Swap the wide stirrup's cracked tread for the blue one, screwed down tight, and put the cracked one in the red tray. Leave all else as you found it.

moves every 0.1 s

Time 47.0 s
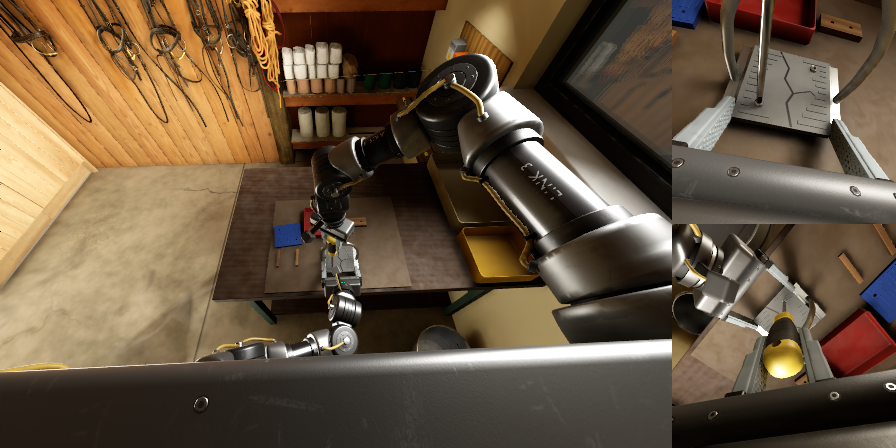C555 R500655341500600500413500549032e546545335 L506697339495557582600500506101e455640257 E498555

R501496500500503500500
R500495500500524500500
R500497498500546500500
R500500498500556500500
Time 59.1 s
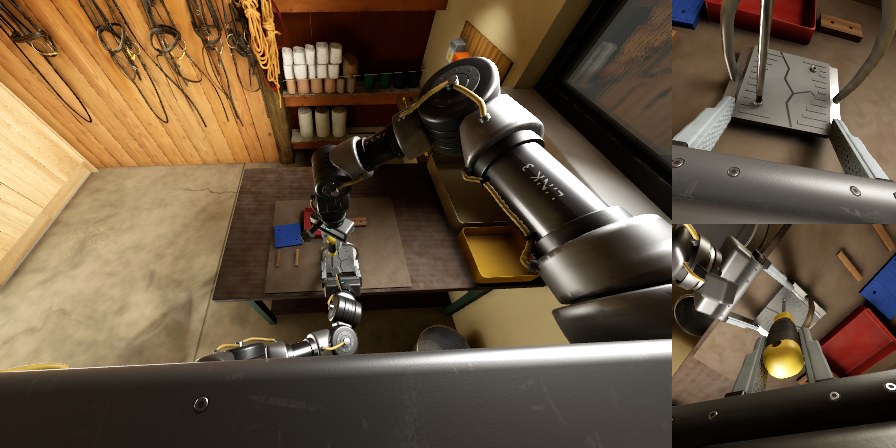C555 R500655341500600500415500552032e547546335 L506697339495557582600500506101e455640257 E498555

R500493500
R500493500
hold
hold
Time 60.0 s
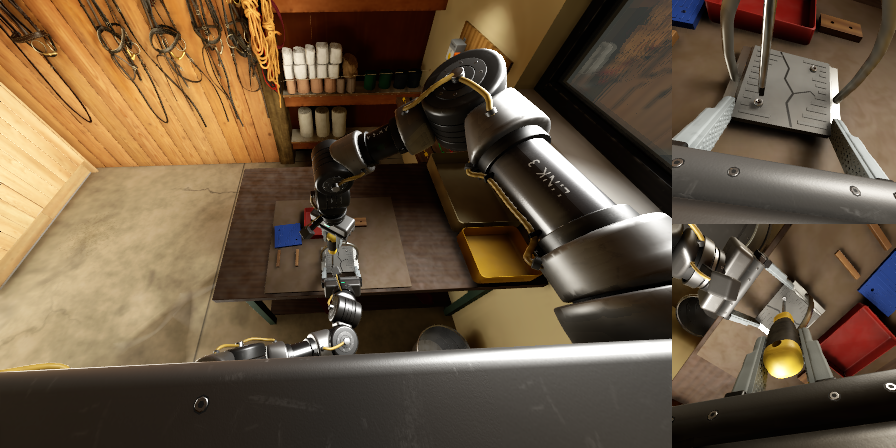C555 R500651341500600499416500554032e548544335 L506697339495557582600500506101e455640257 E498555

R507483499499522497500
R512478499499535496500
R516474499499545494500
R517473498500551492500
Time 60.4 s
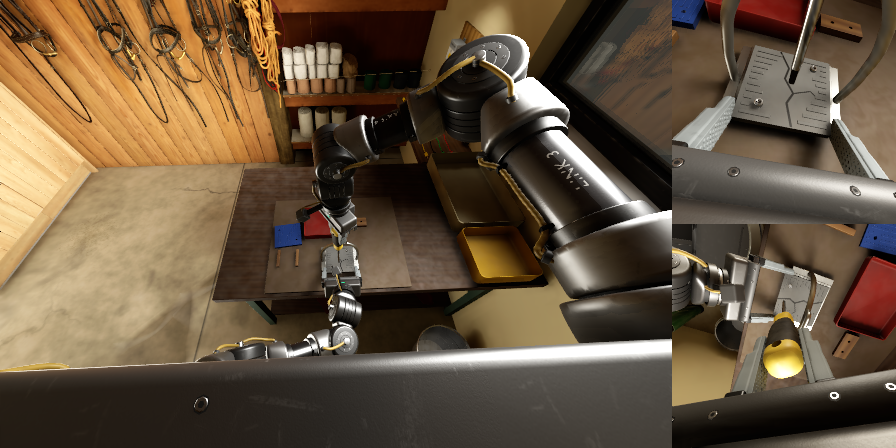C555 R505642340506600497451505587032e552540336 L506697339495557582600500506101e455640257 E498555

R517473499501554492500
R517474501502555492500e508483499
R517475504503556492500e504477497
R515478509506555493500e503476496
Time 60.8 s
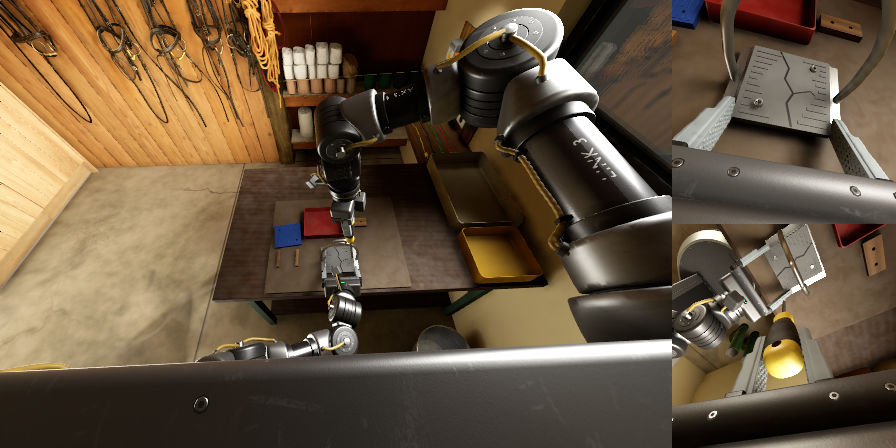C555 R512631341513599492531504595032e556533335 L506697339495557582600500506101e455640257 E498555

R513481515510555494500e504478496
R511486521512555495500e506487498
R509493524513555497500e506498500
R507504524512555498500e503507502
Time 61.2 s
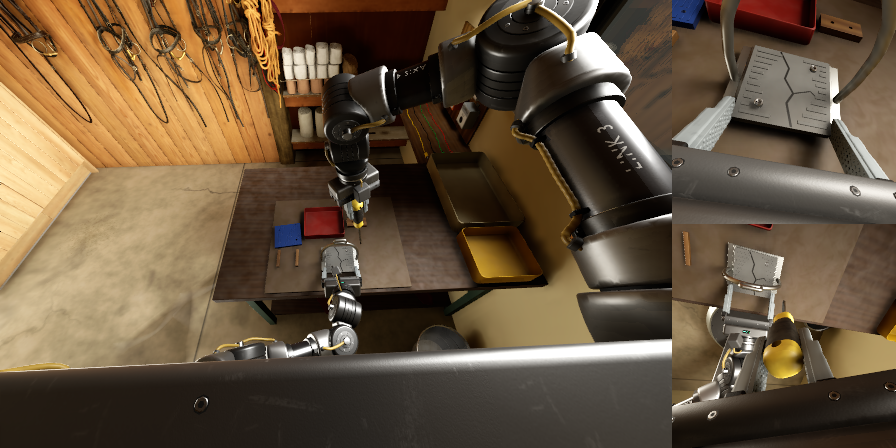C555 R517625349515599497591488541032e558527335 L506697339495557582600500506101e455640257 E498555

R504514523510555499500e496511502
R501523521509556499500
R499529519508556499500
R497530515507556501500
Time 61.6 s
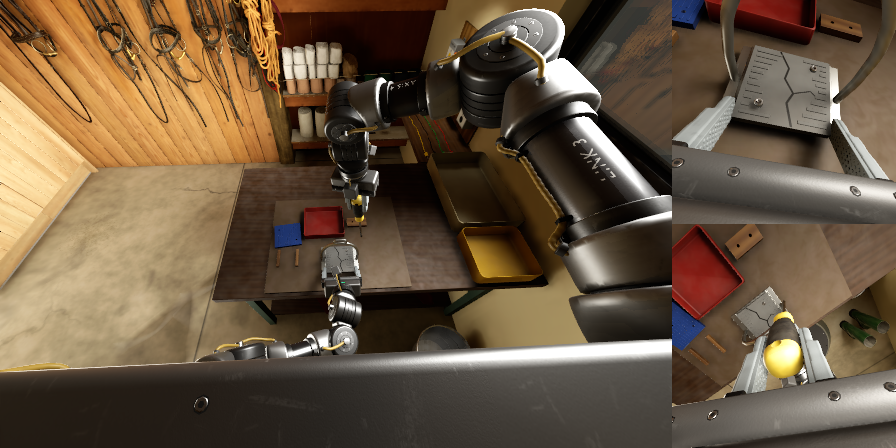C555 R518633358514599498590486458032e556537336 L506697339495557582600500506101e455640257 E498555

R495528510507556502500e500527503
R493524503507556503500e503523502
R491521497507555504500e508523503
R490520494506553505500e512524501
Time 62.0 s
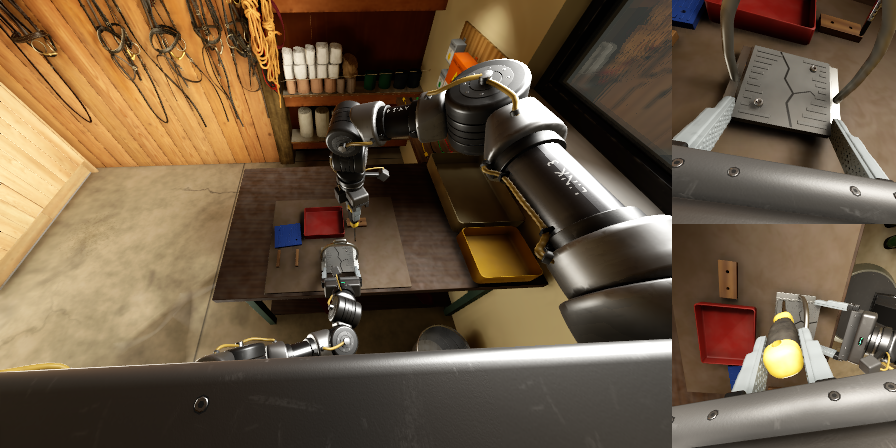C555 R515645360508600498530496405032e558549337 L506697339495557582600500506101e455640257 E498555

R491519494504549506500
R493517496502538505500
R496514497501526503500
R498509498501514502500
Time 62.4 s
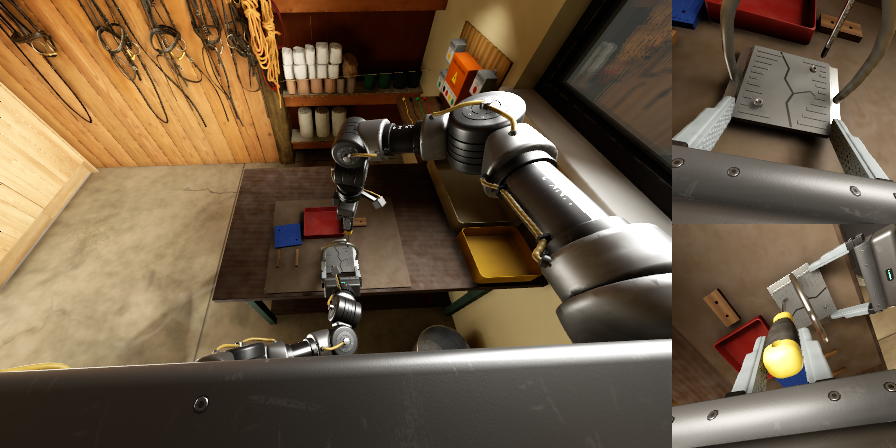C555 R512652358501600500472500404032e561558337 L506697339495557582600500506101e454640257 E498555

R499505499
hold
hold
hold
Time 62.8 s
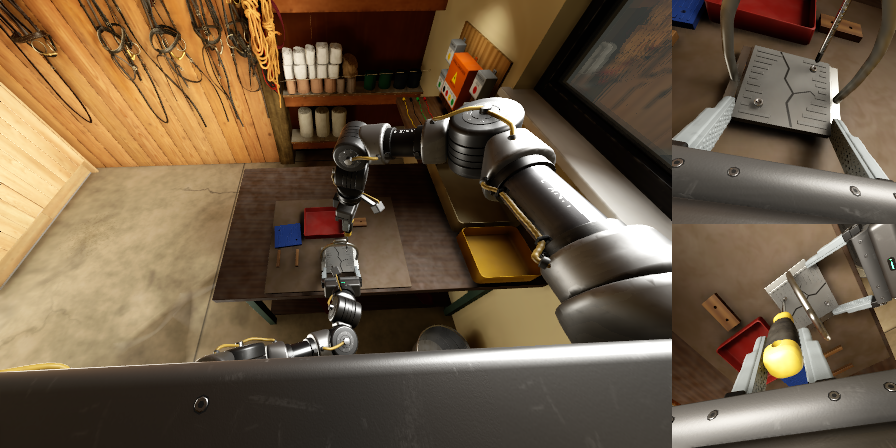C555 R512654358500600500468500405032e562560337 L506697339495557582600500506101e455640257 E498555

R500502500500515500500
R501504500500530500500
R502504501500536500500
R502501502500536500500e500502500
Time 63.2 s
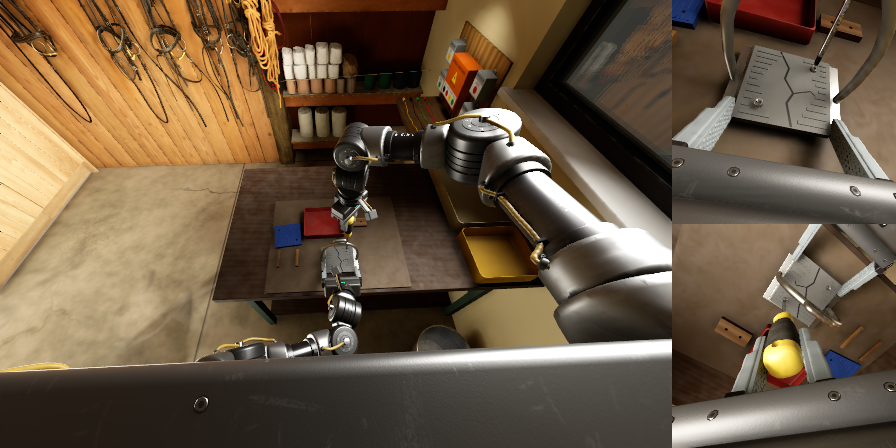C555 R512655358500600500432500427032e563563336 L506697339495557582600500506101e455640257 E498555

R501500501500535500500e500498500
R501499500500535500500
R501500500499536500500
R502501500500533500500e503505499
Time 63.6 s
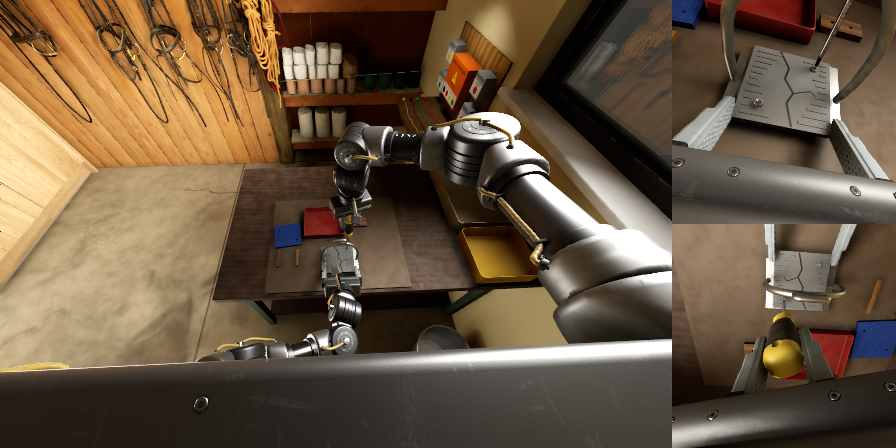C555 R512655359500600500404500471032e563565336 L506697339495557582600500506101e455640257 E498555

R501502500500520500500
R501504500500507500500
R500505500
R500506500500496500500
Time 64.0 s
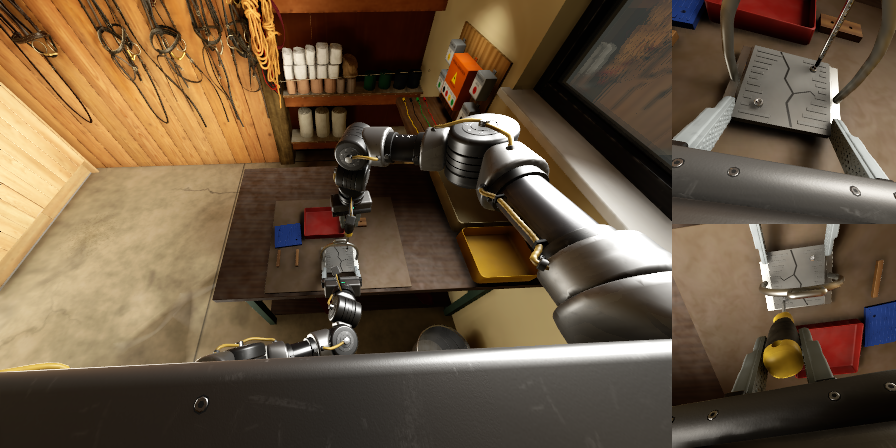C555 R513656359500600500401500483032e563565336 L506697339495557582600500506101e455640258 E498555

R499507500500475500500
R498507499500453500500
R499507498500442501500
R499507497500440501500e497489502
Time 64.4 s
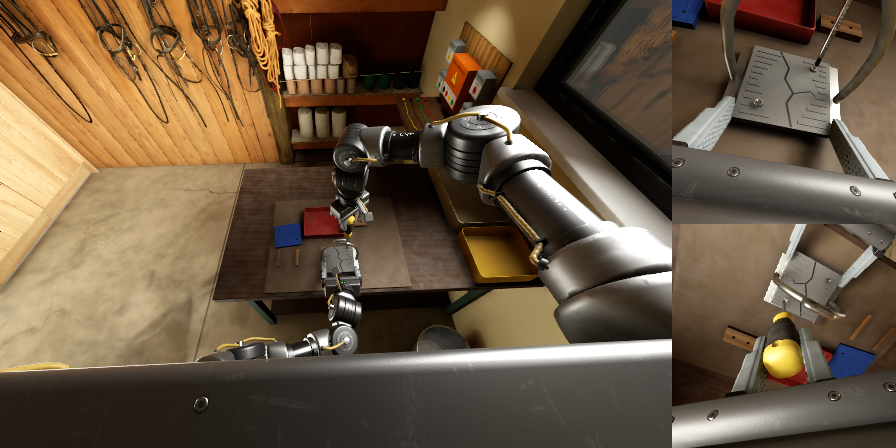C555 R512655359500600501434501425032e562562337 L506697339495557582600500506101e455640258 E498555

R500507497499439500500e495487501
R500507497499439499500e494491500
R501507497499439499500
R501507497499439499500
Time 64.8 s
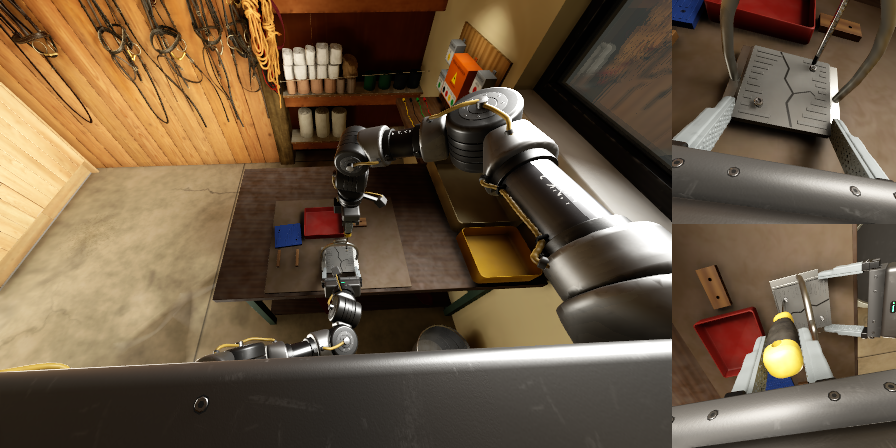C555 R512656358499600501516501401032e561556337 L506697339495557582600500505101e455640258 E498555

R502507497499439499500
R502507497499439499500
R503507497499440498500e487487500
R503507497500440498500e488488500
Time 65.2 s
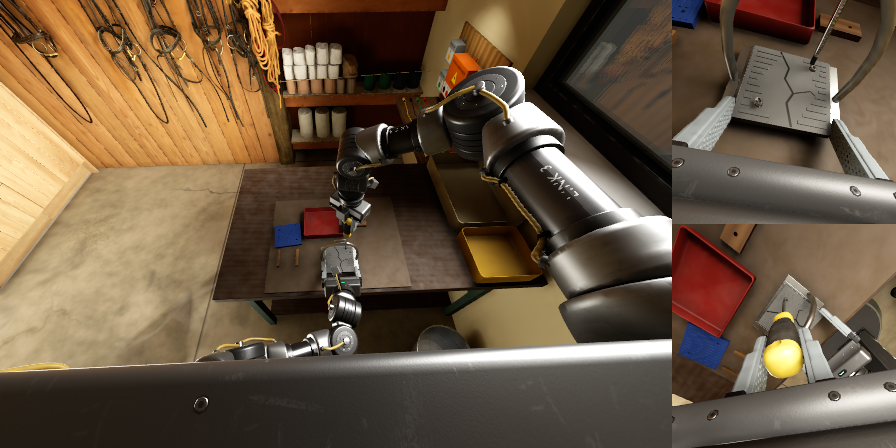C555 R511655358498600501587502451032e558550338 L506697339495557582600500506101e455640258 E498555

R504507498500439498500e495499499
R504507499500440498500e498504500
R505507500500440498500e499506500
R505507501500439498500e496503501
